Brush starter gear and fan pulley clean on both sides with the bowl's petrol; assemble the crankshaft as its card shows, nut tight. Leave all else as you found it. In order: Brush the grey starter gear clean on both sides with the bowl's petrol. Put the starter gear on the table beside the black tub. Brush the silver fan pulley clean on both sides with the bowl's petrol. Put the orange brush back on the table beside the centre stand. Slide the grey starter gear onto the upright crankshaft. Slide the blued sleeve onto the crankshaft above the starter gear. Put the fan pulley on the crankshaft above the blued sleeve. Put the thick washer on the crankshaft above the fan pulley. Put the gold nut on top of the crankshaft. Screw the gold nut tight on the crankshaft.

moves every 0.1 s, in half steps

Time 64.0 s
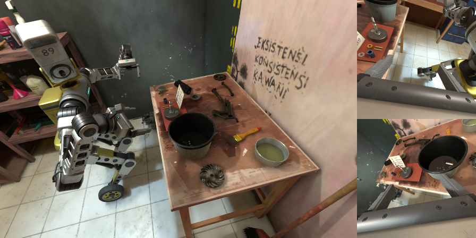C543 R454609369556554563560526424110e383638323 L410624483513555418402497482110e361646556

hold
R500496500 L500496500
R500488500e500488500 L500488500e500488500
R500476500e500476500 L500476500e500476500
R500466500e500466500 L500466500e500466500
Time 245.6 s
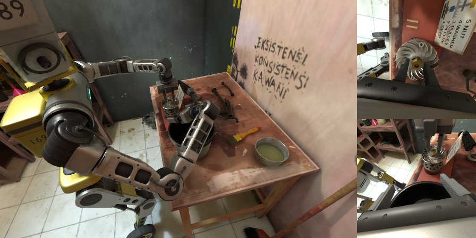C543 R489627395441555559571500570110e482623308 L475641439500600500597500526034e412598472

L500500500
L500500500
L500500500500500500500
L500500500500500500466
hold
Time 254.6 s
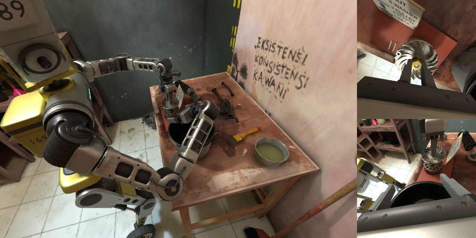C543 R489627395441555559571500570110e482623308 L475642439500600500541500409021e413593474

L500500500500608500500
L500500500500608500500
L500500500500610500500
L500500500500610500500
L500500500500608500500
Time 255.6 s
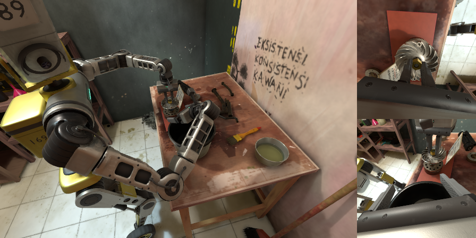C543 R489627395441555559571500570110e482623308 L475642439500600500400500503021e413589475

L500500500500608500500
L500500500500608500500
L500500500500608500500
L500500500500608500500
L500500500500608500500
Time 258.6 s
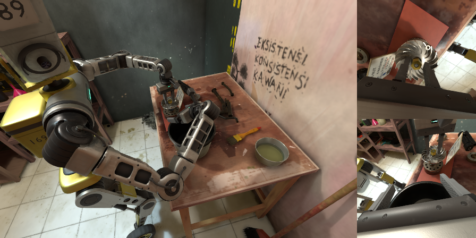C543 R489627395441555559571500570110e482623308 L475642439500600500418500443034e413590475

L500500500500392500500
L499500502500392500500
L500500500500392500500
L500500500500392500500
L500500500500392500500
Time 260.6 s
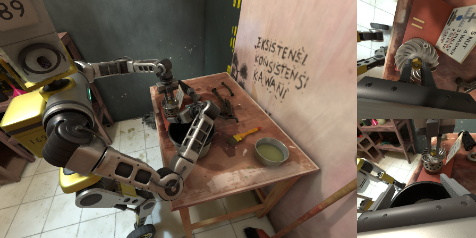C543 R489627395441555559571500570110e482623308 L475642439500600500593500537021e412598472

hold
hold
hold
L500500500500546500500
L500500500500590500500
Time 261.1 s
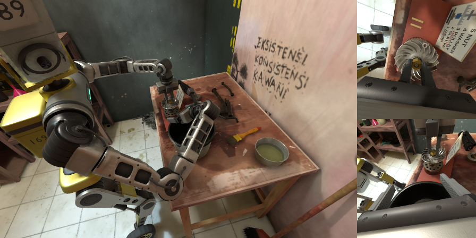C543 R489627395441555559571500570110e482623308 L475642439500600500597500524021e412598473

L500500500500606500500
L500500500500608500500
L500500500500608500500
L500500500500608500500
L500500500500608500500
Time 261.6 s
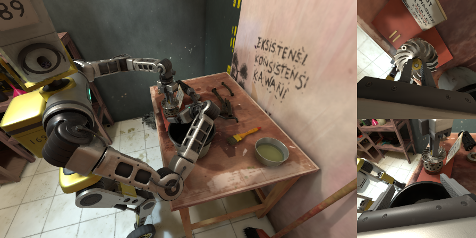C543 R489627395441555559571500570110e482623308 L475642439500600500573500432021e412594474

L500500500500608500500
L500500500500608500500
L500500500500608500500
L500502500500608500500
L500502500500608500500
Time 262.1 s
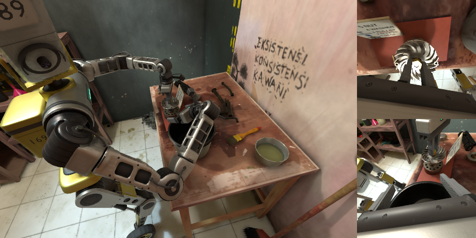C543 R489627395441555559571500570110e482623308 L475642439500600500481500402021e413592474

L500502500500608500500
L500502500500608500500
L500502500500608500500
L500502500500608500500
L500502500500608500500
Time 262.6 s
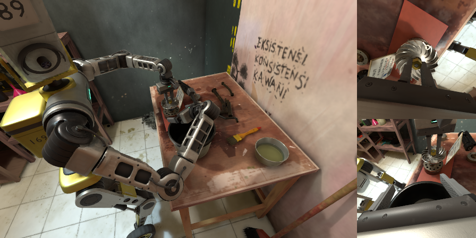C543 R489627395441555559571500570110e482623308 L475642439500600500407500463021e413589475

L500502500500610500500
L500502500500610500500
L500502500500608500500
L500502500500608500500
L500502500500608500500
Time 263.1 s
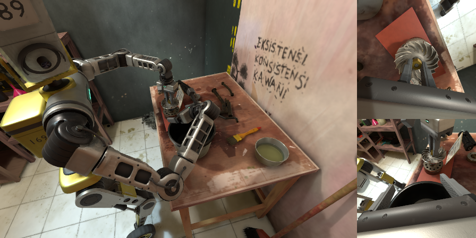C543 R489627395441555559571500570110e482623308 L475642439500600500419500559021e413587475

L500502500500608500500
L500502500500608500500
L500502500500608500500
L500502500500600500500
L500502500500564500500
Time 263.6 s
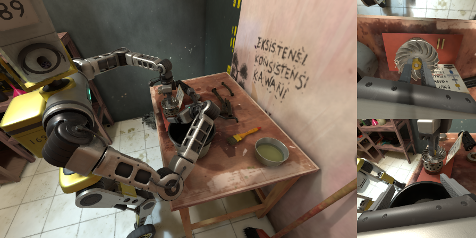C543 R489627395441555559571500570110e482623308 L475642439500600500505500600021e413585475

hold
hold
hold
L500502500500500500513
hold
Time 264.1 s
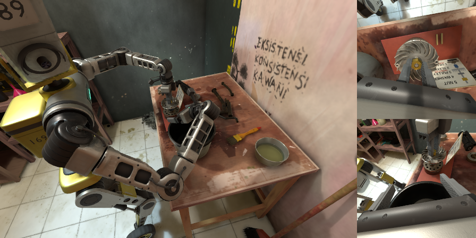C543 R489627395441555559571500570110e482623308 L475642439500600500515500599034e413585475

L500500500
hold
L500498500500476500500
L500500500500432500500
L500500500500402500500
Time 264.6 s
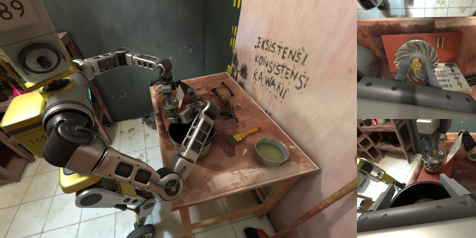C543 R489627395441555559571500570110e482623308 L475642439500600500492500600034e413586475

L500500500500394500500e500500500
L500500500500392500500
L500500500500392500500
L500500500500392500500
L500500500500392500500
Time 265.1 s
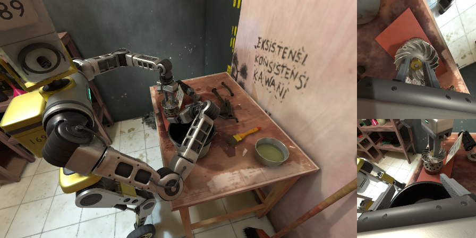C543 R489627395441555559571500570110e482623308 L475642439500600500412500547034e413587475

L500500500501392498500
L500500500501392498500
L500500500500392500500
L500500500498392499500
L500500500500392500500
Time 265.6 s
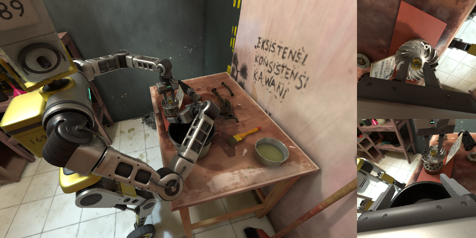C543 R489627395441555559571500570110e482623308 L475642439500600500413500451034e413589475

L500500500500392500500
L501500498500392500500
L500500500500392500500
L499500502500392500500
L500500500500392500500
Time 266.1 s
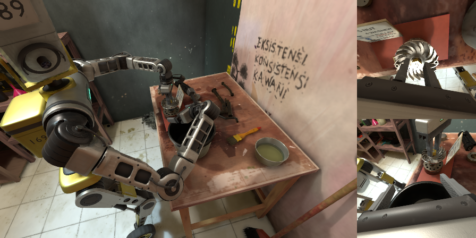C543 R489627395441555559571500570110e482623308 L475642439500600500495500400034e413592474

L500500500500392500500
L500500500500392500500
L500500500500392500500
L500500500500392500500e498506499
L500502500500392500500
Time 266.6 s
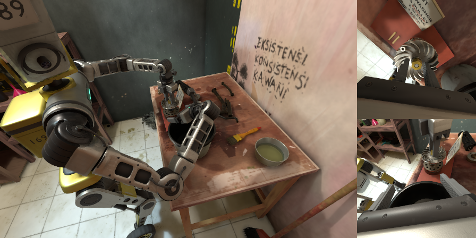C543 R489627395441555559571500570110e482623308 L475642439500600500582500442034e412595474

L500500500500392500500
L500500500500392500500
L500500500500392500500
L500500500500416500500
L500500500500458500500
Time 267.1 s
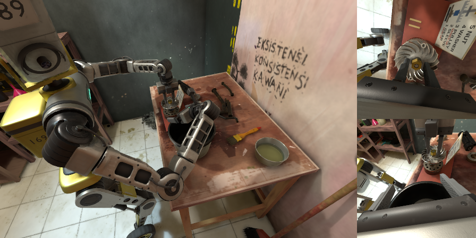C543 R489627395441555559571500570110e482623308 L475642439500600500595500532034e412598473

hold
hold
L500500500500502500466
hold
hold
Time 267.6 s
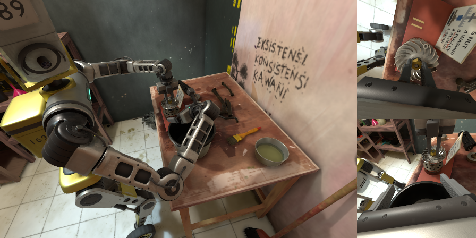C543 R489627395441555559571500570110e482623308 L475642439500600500593500536021e412598472

hold
hold
hold
L500500500500546500500
L500500500500592500500
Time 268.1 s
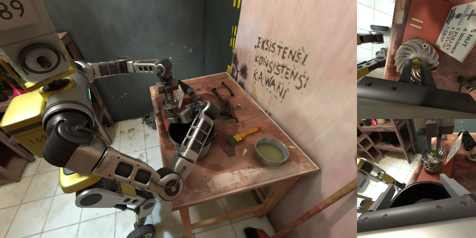C543 R489627395441555559571500570110e482623308 L475642439500600500597500524021e412598473

L500500500500610500500
L500500500500612500500
L500500500500612500500
L500500500500612500500
L500500500500612500500
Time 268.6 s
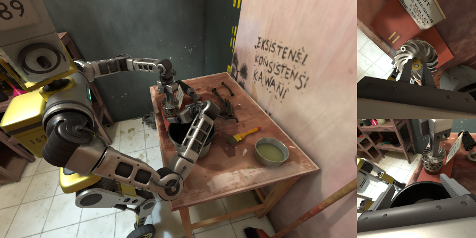C543 R489627395441555559571500570110e482623308 L475642439500600500570500429021e412594474

L500500500500612500500
L500500500500612500500
L500500500500612500500
L500500500500612500500
L500500500501614498500
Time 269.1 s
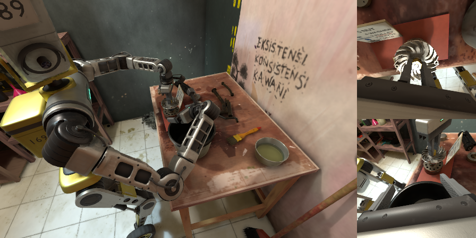C543 R489627395441555559571500570110e482623308 L475643439500600500474500403021e413591474

L500500500500614500500
L500500500500612500500
L500500500501612498500
L500500500500612500500
L500500500500612500500
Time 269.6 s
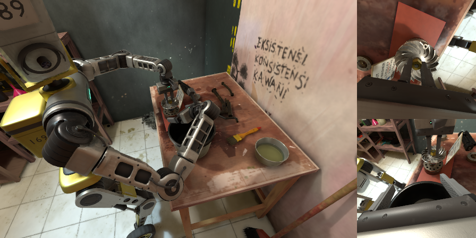C543 R489627395441555559571500570110e482623308 L475643439500600500403500475021e413589475

L500500500501612498500
L500500500500612500500
L500500500500612500500
L500500500500612500500
L502500501500606500500
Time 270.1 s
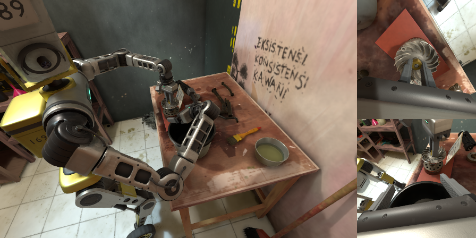C543 R489627395441555559571500570110e482623308 L475643439500600500429500571021e413587475

L502500501500566500500
L502500501500524500500
hold
hold
L500500500500514500500
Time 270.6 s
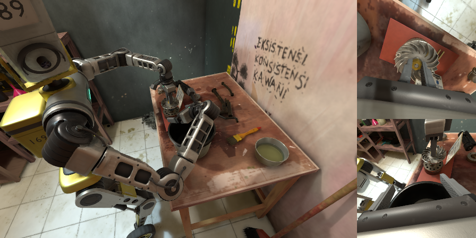C543 R489627395441555559571500570110e482623308 L475643439500600500453500588021e413586475

L500500500500530500500
L502500501500536500500
L502500501500536500500
L502500501500536500500
L500500500500536500500
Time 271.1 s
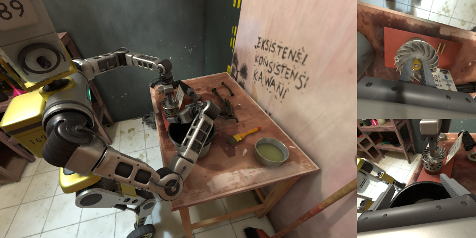C543 R489627395441555559571500570110e482623308 L475643439500600500481500598021e413586475

L500500500500536500500
L500500500500534500500
L500500500500526500500
hold
hold
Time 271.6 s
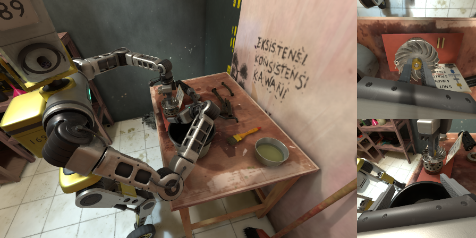C543 R489627395441555559571500570110e482623308 L475643439500600500499500600022e413586475

L500500500500510500510
hold
hold
hold
L500496500
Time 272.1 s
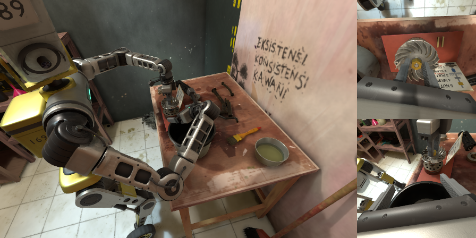C543 R489627395441555559571500570110e482623308 L475643439500600500503500600032e413586475

L500490500
L500482500
L497474501
L496466505
L491462509
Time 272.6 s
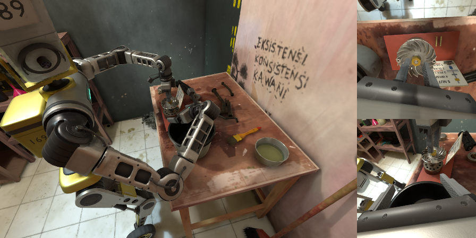C543 R489627395441555559571500570110e482623308 L475637439500600500504500600032e413583476

L480462519
L468462531501500498514
L454464542
L443468555501500498540
L439472560499500497530e418480530
